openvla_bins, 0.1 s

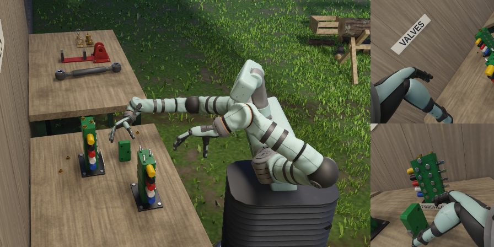R -286 68 1978, 24 84 -48, -95 12 -28, 81, tips 13 -8 104, 20 88 105, 6 89 105. L 17 85 1353, -37 81 46, 93 30 22, 81, tips 13 11 103, 20 -88 105, 5 -90 105. Base. Camera 1157, 4 -86 -51

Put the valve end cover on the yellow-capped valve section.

130 135 125 128 128 128 228 128 128 128 128 127 128 128 128 128 128 128 128 128 128 128 255 128 128 128 128 128 128 128 128 128 128 128 128
